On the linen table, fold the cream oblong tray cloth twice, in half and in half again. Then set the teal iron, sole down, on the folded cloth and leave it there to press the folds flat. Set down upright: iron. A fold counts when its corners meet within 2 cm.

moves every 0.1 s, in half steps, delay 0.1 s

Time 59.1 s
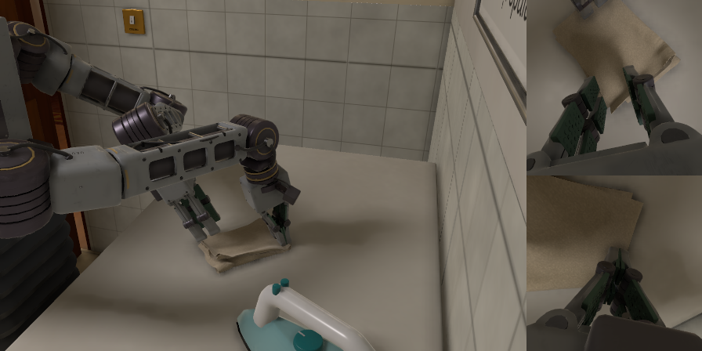C526 R507639462523597511587474542000e413574395 L471629459546589502507499400035e434607553

hold
L500504500500504500500
L503516501500512500500
L501524502502512499500
L498526501
L497520497500502500500
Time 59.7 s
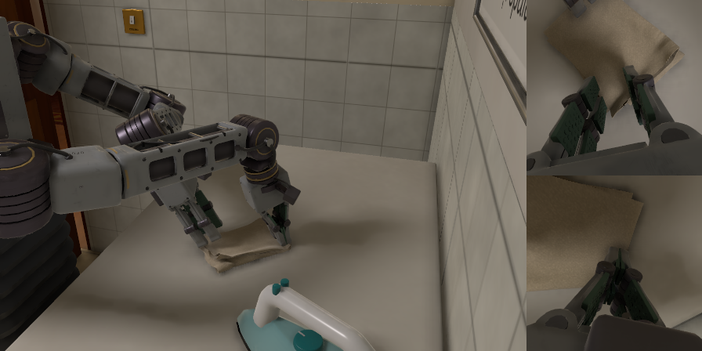C526 R508639462523597511587474542000e413574395 L472633459546589500500500400035e433607555

L497508499
L497506499
L497504499
hold
hold
L494502500500504500490
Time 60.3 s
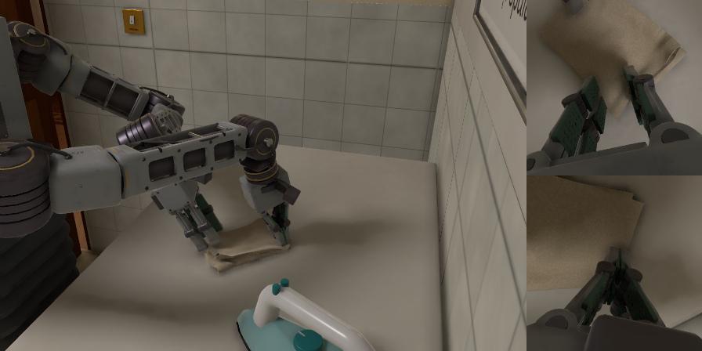C526 R507639462523597511587474542000e413574395 L472635459546589499500499400035e432608556

L491502505500516500490
L488502509500522500490
L492502507500516500490
L495504504500508500490
hold
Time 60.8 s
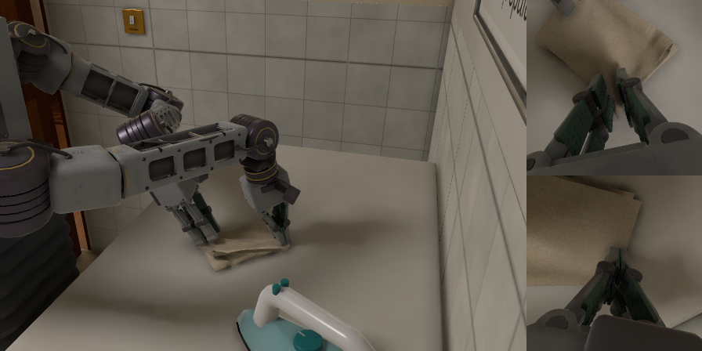C526 R507638462523597511587474542000e413574395 L470635461546589493487499401013e430606561

hold
hold
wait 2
R497480499
R497462497
R486446491499500503500
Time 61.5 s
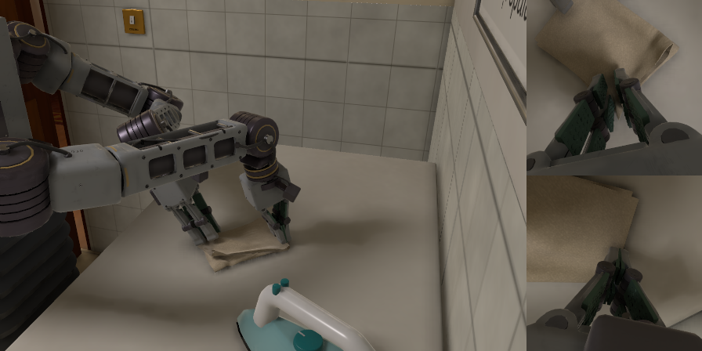C526 R508636462523597511587474542000e413573395 L470635461546589493487499401013e430606561

R470442484498500505500
R453458473495500510500
R437480464493500516500
R431490460493500516500e490494452
R430492458493500516500e491490454
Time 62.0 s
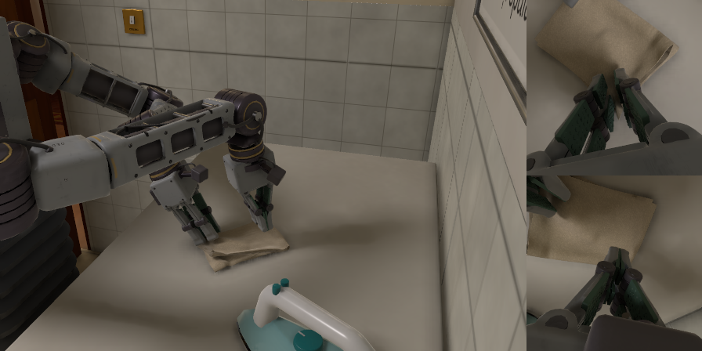C526 R496626456515599507589483543000e413569386 L470635461546589493487499401013e430606561

R428492457492500518500
R431496460492500518500
R444516461493500516500
R462538463495500510500
R482546470498500507500
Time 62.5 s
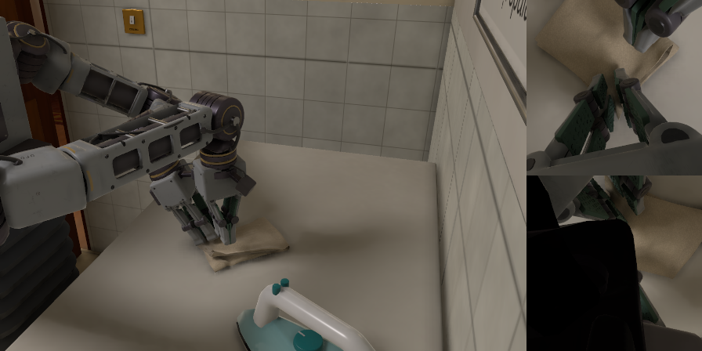C526 R480628445502600501590498544000e409568373 L470635461546589493487499401013e430606562

R495540481
R499524492
hold
hold
hold
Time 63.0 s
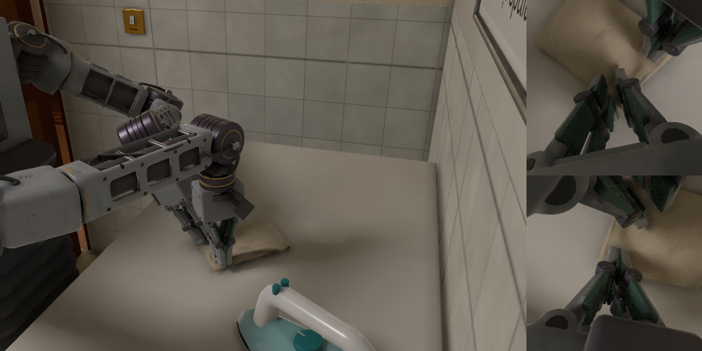C526 R479635442500600500590500544000e408573370 L470635461546589493487499401013e430606562

R499500498
R499514496
R499526496
R499524496
R497512499
hold
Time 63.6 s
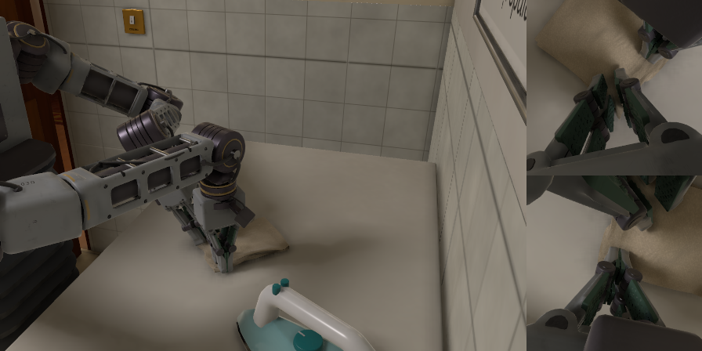C526 R479639442500600501590500544000e407574371 L470635461546589493487499401013e430606561

hold
L497502499
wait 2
R497482497497500499540 L497496499
R500452494497498499540 L497486499
R506414483497498499540 L497470499
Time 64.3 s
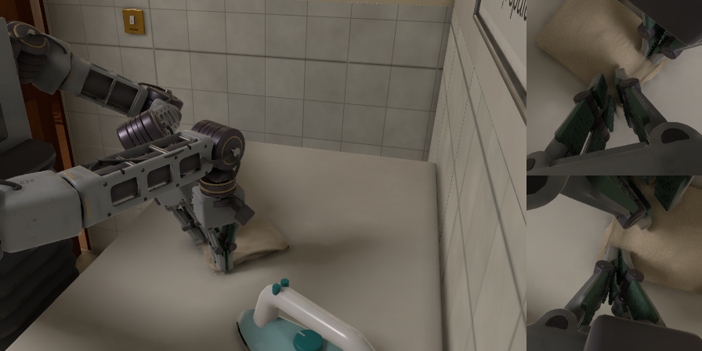C526 R479637441500600500590500544008e407574371 L470634461545589493487499401013e430606561

R509392467497496497540 L497458499
R517390449496494495536e498446484 L498454501
R524400435494492496500e496444484 L501456502
R531406426493492494500 L504466500502500499503
R533414423492492495500 L504478500
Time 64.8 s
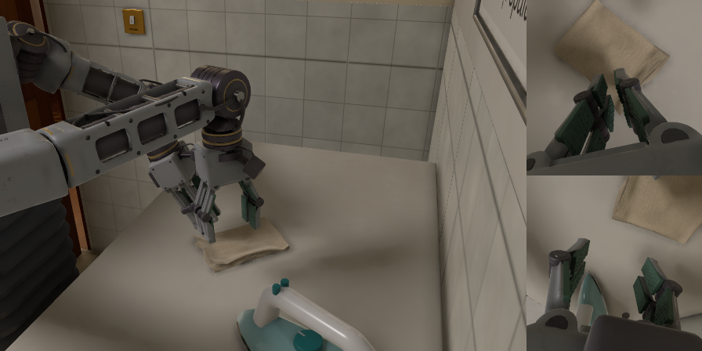C526 R485610429504600496587499549072e407561366 L471624461546589493487499401013e432603560

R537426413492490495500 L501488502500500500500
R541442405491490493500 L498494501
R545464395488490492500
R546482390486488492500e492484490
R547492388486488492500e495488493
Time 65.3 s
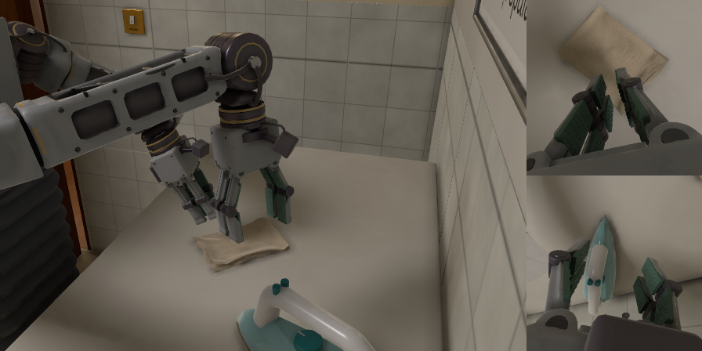C526 R497595403510599488582498557072e404552361 L471622461546589493487499401016e433603560

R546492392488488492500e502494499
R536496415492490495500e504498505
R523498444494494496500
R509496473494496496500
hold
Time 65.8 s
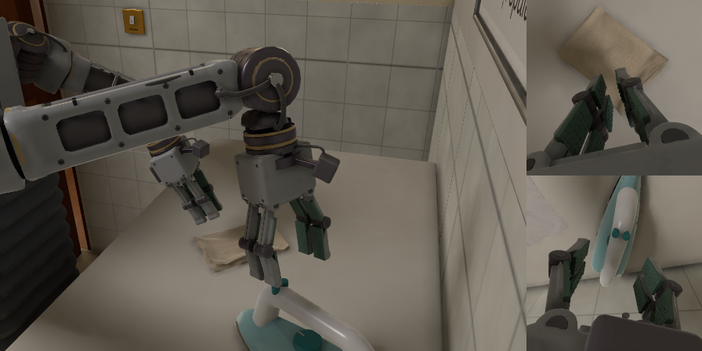C526 R508594380516597481577500564072e403550360 L471622461546589493487499401016e433603560

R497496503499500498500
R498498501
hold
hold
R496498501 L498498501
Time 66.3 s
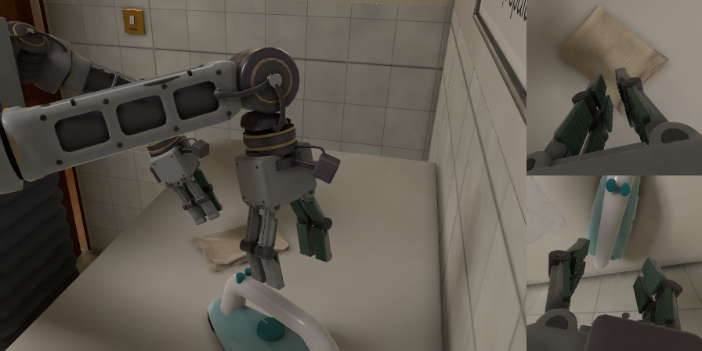C526 R508594380517597480576500565072e402550359 L471622461546589493487499401016e433603560

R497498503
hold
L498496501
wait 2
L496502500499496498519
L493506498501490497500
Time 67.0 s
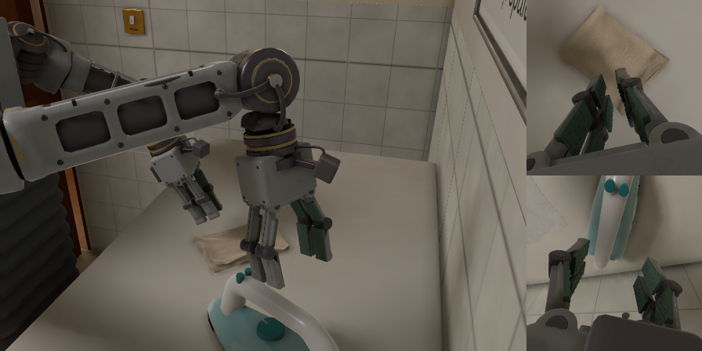C526 R508594380517597480576500565072e403550359 L471622461546589493487499401016e433603560

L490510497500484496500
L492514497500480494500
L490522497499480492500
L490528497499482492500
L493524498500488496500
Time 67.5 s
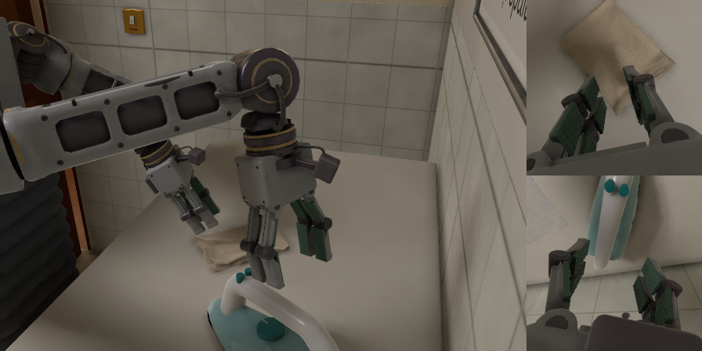C526 R508594380517597480576500565072e403550359 L470626461549587500500500400035e433606556

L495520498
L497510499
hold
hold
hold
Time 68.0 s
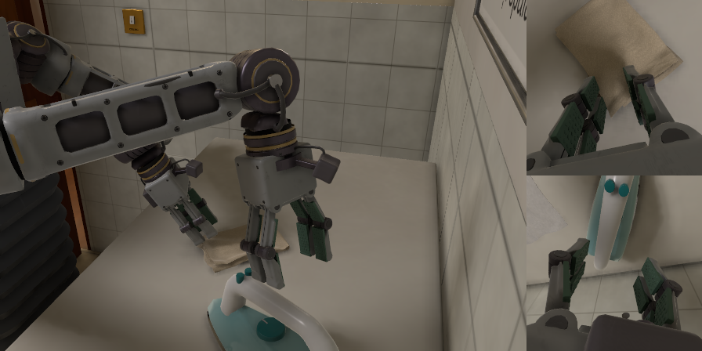C526 R508594380517597480576500565072e403550359 L469632460552586503507500400035e432608555

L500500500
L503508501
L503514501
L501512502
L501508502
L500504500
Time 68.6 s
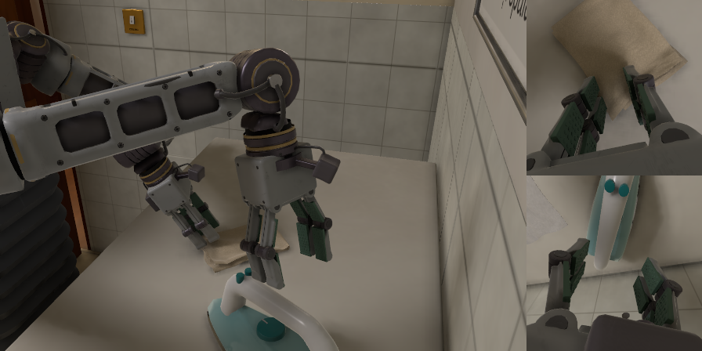C526 R508594380517597480576500565072e403550359 L470634461552586503507499400035e431609556

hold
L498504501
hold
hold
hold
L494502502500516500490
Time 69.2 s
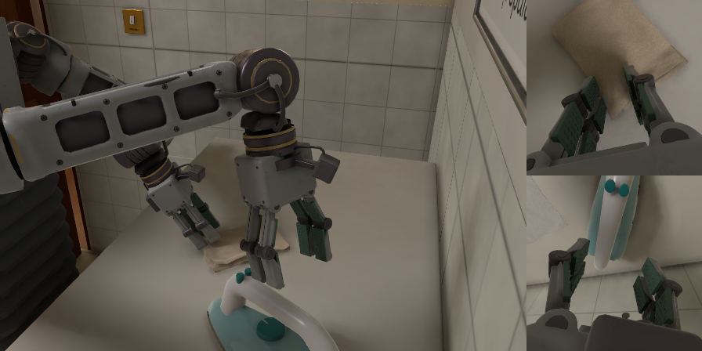C526 R508594380517597480576500565072e403550360 L470634461552586503507499400035e431609556

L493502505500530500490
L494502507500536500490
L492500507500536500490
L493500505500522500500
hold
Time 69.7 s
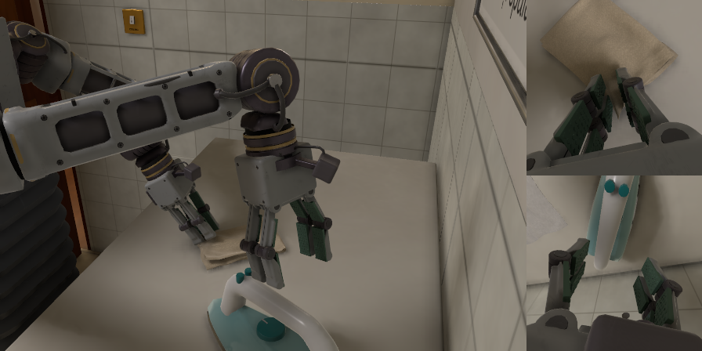C526 R508594380517597480576500565072e403550359 L469634462551585490481500402017e429606565

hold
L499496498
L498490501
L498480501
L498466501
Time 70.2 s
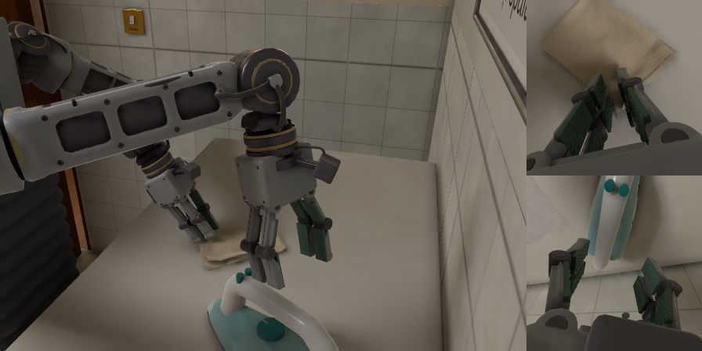C526 R508594380517597480576500565072e403550360 L469633462551586489479500402017e428605566

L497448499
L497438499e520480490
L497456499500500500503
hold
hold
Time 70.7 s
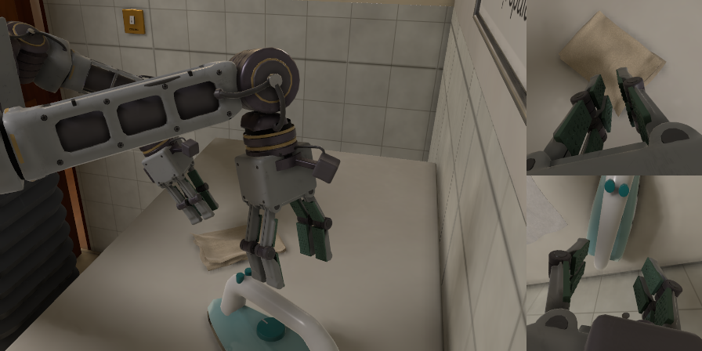C526 R508594380517597480576500565072e403550359 L469622462551585489479500402019e432601564

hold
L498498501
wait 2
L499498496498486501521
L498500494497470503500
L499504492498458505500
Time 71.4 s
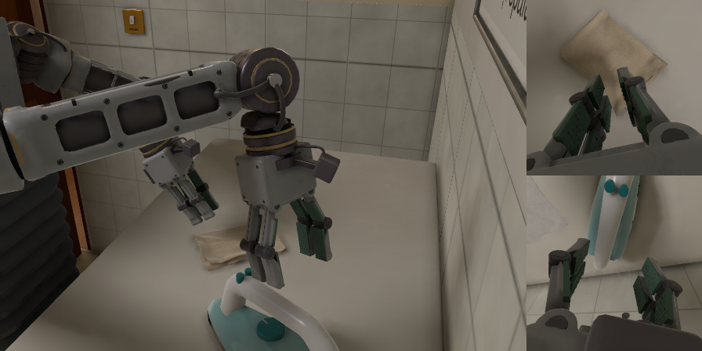C526 R508594380517597480576500565072e402550359 L469622462551586492487498401026e432602563

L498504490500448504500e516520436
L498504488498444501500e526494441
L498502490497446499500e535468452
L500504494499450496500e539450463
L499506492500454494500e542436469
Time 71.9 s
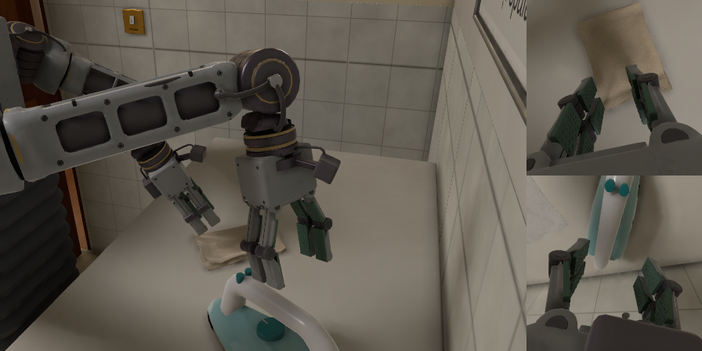C526 R508594380517597480576500565072e403550359 L470624459547587514535496406042e438602549

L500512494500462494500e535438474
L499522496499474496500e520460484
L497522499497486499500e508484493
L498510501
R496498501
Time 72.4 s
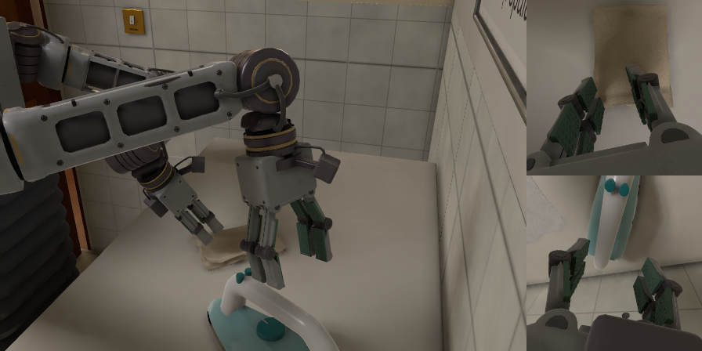C526 R508594380517597480576500565072e402550359 L470630457545585526558494419042e445590543

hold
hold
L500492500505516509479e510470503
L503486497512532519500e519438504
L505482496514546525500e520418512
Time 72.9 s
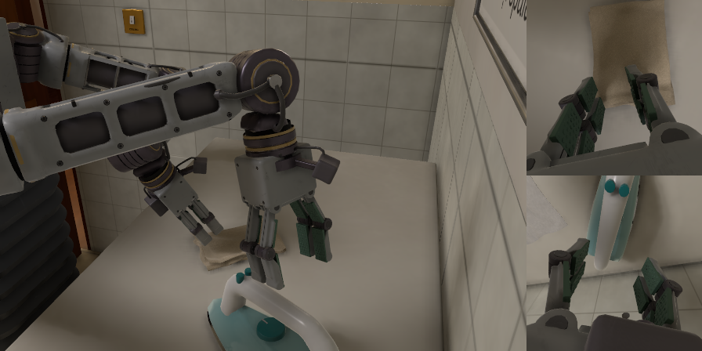C526 R508594380517597480576500565072e402550359 L470629457543587525551499414035e446587543

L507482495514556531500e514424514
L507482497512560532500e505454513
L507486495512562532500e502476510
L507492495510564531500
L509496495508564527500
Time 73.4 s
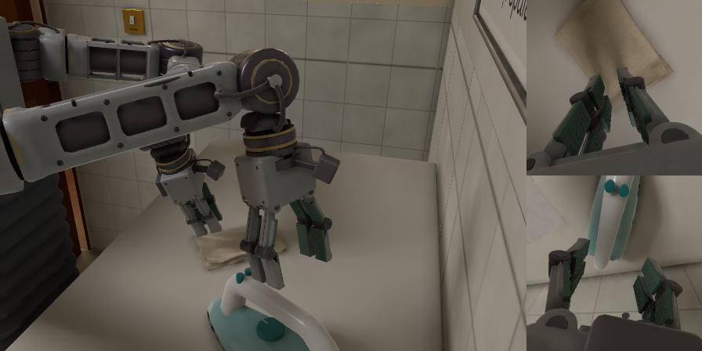C526 R508594380517597480576500565072e402550359 L472626456529594516496518402020e449572547

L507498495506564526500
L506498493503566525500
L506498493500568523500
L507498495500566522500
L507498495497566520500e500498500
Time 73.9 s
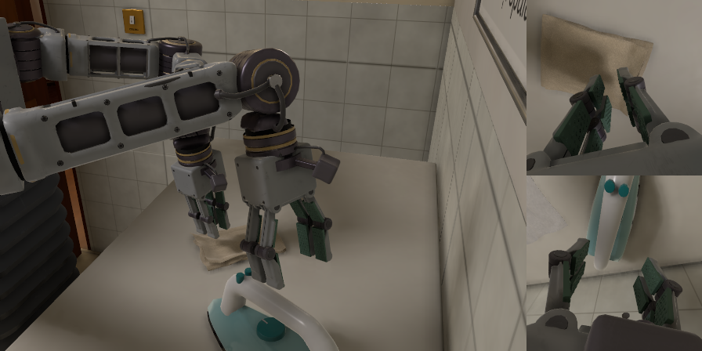C526 R508594380517597480576500565072e402550359 L475626454513599507435514425020e448571549

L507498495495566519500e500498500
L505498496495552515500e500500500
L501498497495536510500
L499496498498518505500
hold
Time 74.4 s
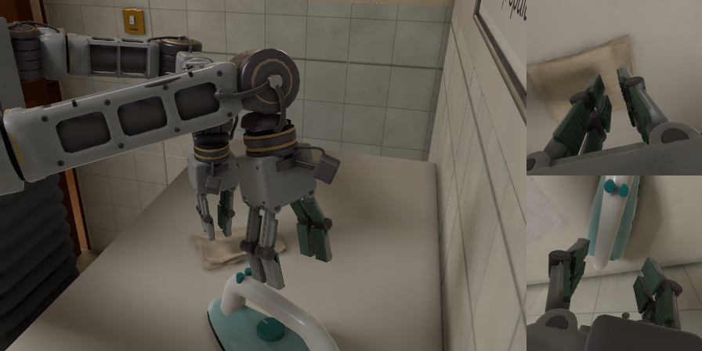C526 R508594380517597480576500565072e402550359 L477626453500600499407500463020e448570550

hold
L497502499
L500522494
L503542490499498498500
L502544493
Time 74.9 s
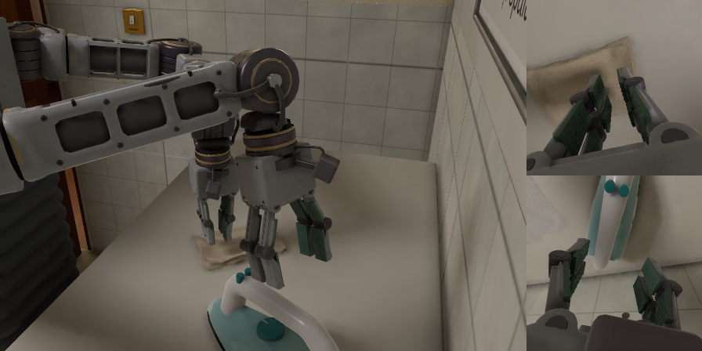C526 R508594380517597480576500565072e402550359 L477630452500600499407500464021e448572550

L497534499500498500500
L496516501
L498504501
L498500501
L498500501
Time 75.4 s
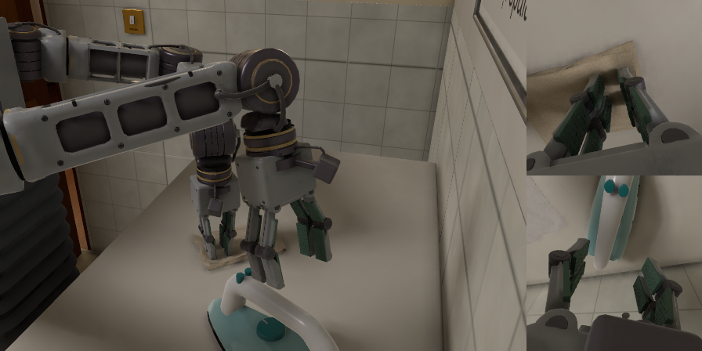C526 R508594380517597480576500565072e402550359 L477636452500600499407500463020e448575549

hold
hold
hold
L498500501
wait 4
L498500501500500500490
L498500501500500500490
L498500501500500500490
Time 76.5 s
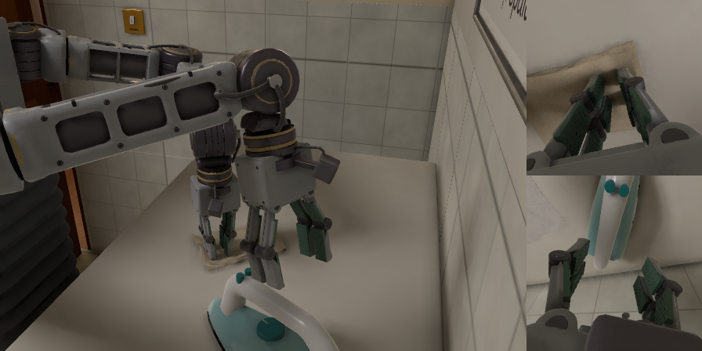C526 R508594380517597480576500565072e402550359 L477636452500600499407500463016e448575549

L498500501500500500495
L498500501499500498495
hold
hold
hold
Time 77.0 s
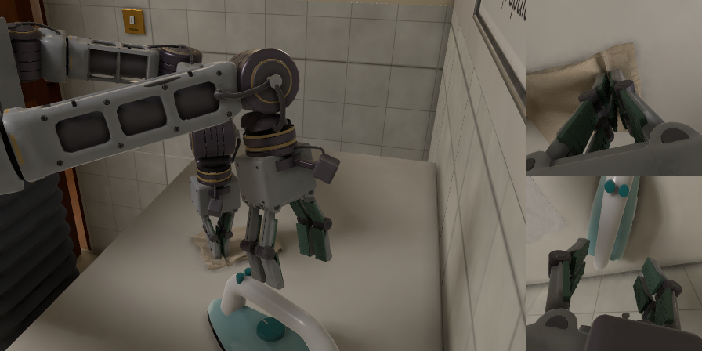C526 R508594380517597480576500565072e402550359 L477637452501600499407500463004e448575549

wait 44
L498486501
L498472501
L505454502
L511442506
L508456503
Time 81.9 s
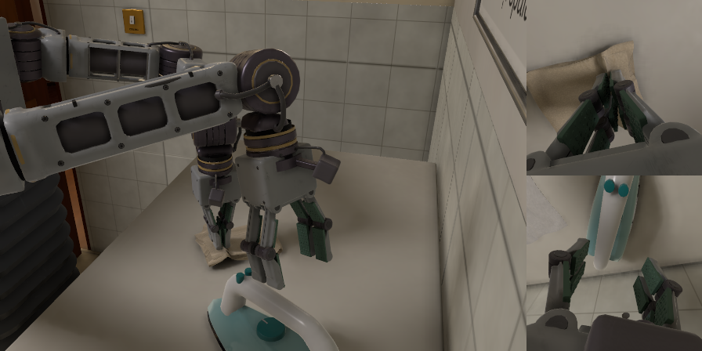C526 R508594380517597480576500565072e402550359 L479630452501600499407500463003e448574549

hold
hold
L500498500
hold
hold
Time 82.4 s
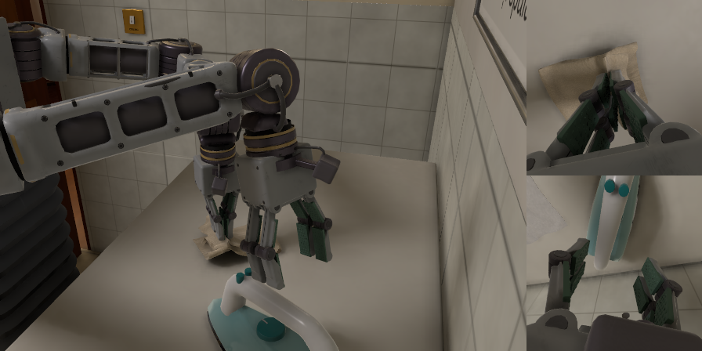C526 R508594380517597480576500565072e402550359 L479626452501600499407500463003e448572549

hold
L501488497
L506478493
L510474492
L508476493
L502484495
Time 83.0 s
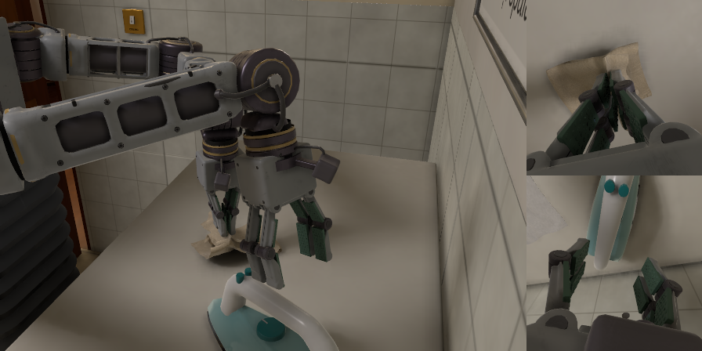C526 R508594380517597480576500565072e402550359 L481623451501600499407500463003e449570548

L499492498
hold
hold
hold
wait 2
R481498518507514495513 L494498500499498503500
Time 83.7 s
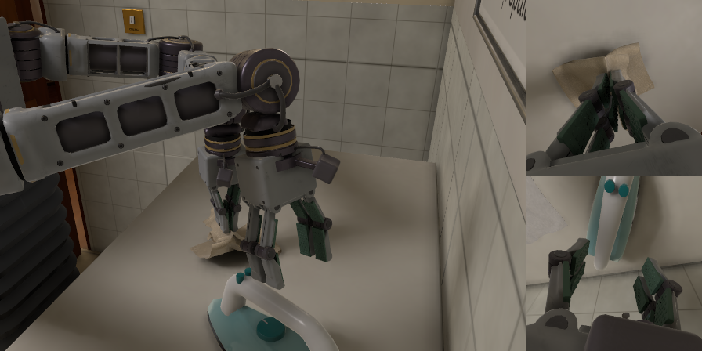C526 R508594380517597480576500565072e402550359 L482621451501600499407500463003e449570547

R466500539515530490500 L489498500498498505500
R454502554523542487500 L485498499498496507500
R449502562527548485500e484534470 L483500500498496507500
R445502568529550487500e483552472 L483500500497496508500e500506496
R444504571530552489500e486572480 L485500499495496508500e499504503
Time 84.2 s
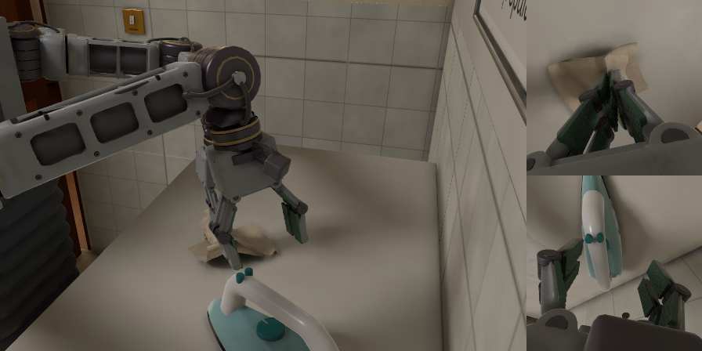C526 R498595393523597491592481534085e398555351 L479622451495600497409494460003e449571547

R442506572532554490500e488590490 L485502501495494508500
R442506572533554492500e489594500 L485504501497494508500
R444512571534554493500e485578499 L485504501497494508500
R444524571536552495500 L485508501497494508500
R444536571535550497500 L488508502498496505500
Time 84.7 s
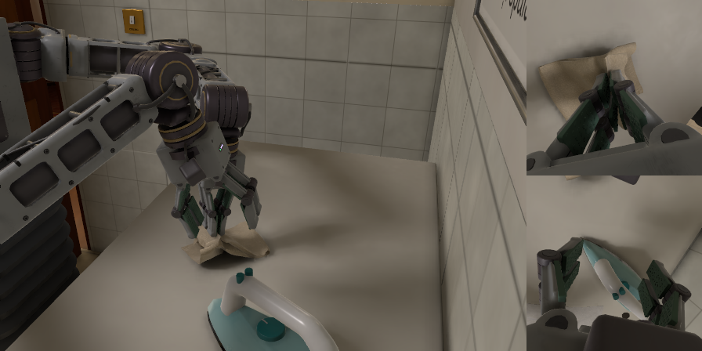C526 R482598413531595507593471477085e393576347 L475623451488599493412486455003e448572550

R445552568534548500500 L492506501500498504500
R450566564535546502500 L496500500499498503500
R455578556531540503500
R459582550529534502500 L498498501
R460584547527532503500
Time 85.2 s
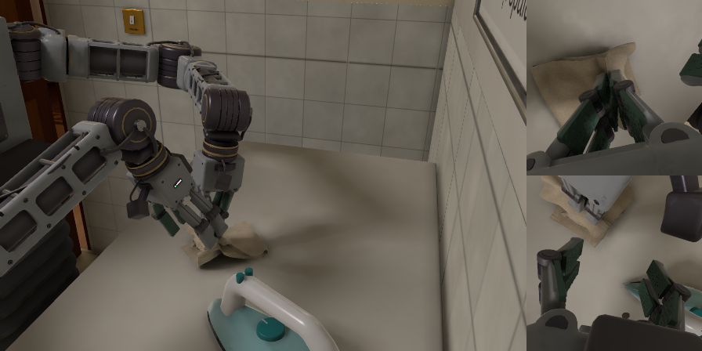C526 R469616430538590521573485433085e385594346 L474625451485598491413483454003e448574550

R465576542525530503500
R474556532518522502500
R482534520511512502500
R493512509
hold
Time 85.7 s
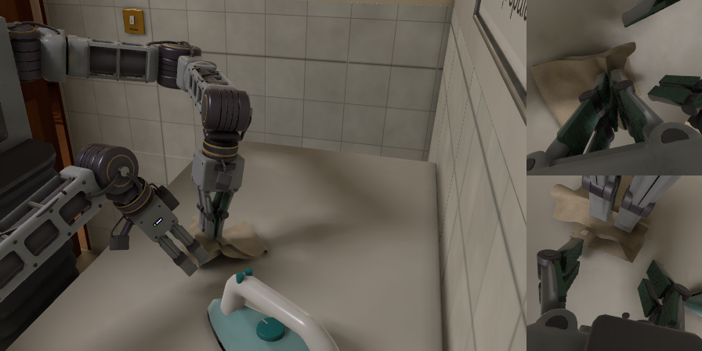C526 R462632439541587529558500418085e376608348 L474625451485599491413483454003e448574550

R498496501500500500500
hold
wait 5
L497504499
L499512498
L504516494500508500500
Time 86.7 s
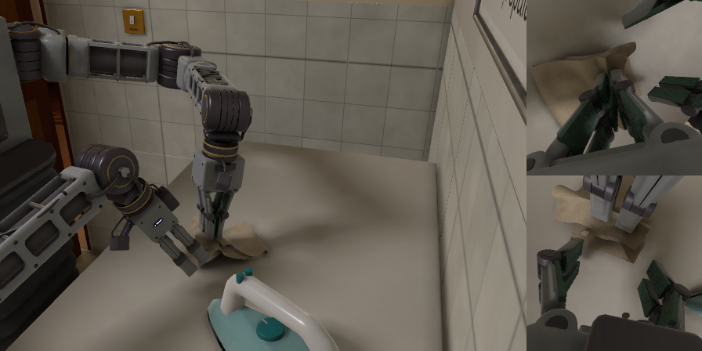C526 R462632439541587529558500418085e376608348 L474626451485599491413483454003e448574550

L509514490500514500500
L511512489500514500500
L509510490500510500500
L504504494
L499498498499502498500
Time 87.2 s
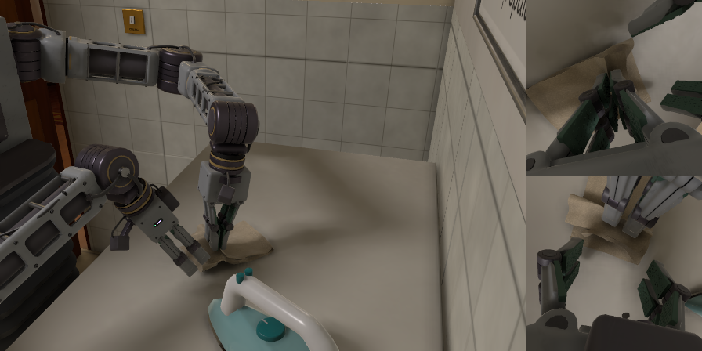C526 R462632439541587529558500418085e376608348 L477630448484598493409482462003e448576546

hold
hold
L492500501497496510500
L487504501494492517500
L485508501491490521500
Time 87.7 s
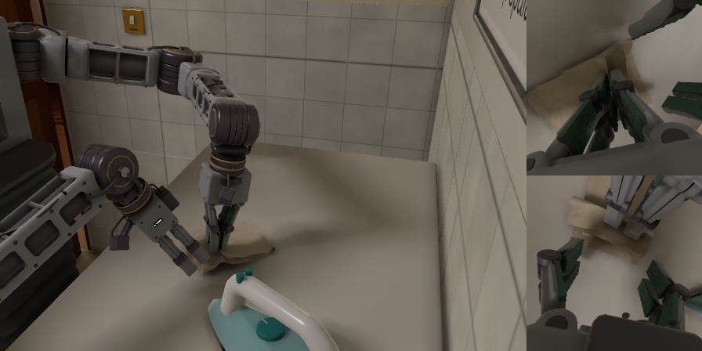C526 R462632439541587529558500418085e376608348 L477630448482598492410480462003e448576546

L485508501489492521500
L489508500490494519500
L494508500493494516500
L494504500495496508500
hold
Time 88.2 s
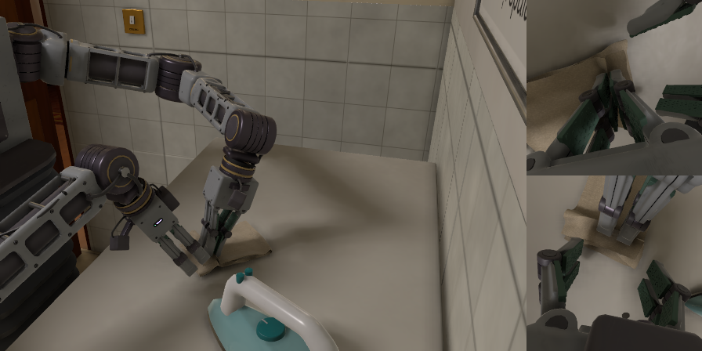C526 R462632439541587529558500418085e376608348 L474633448465592482418461459003e447581548

hold
hold
R499498503503504497485
R501500508503510492500
R501500513505514490500
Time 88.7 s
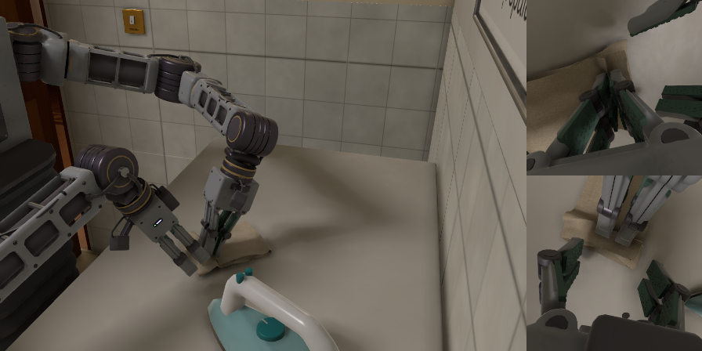C526 R462632439542586529557500418081e376608348 L474634448465591481418460459003e446582548

R502502516505516490500
R505506519505514490500
R510508520507512491500
R512508515504508494500
R510506509
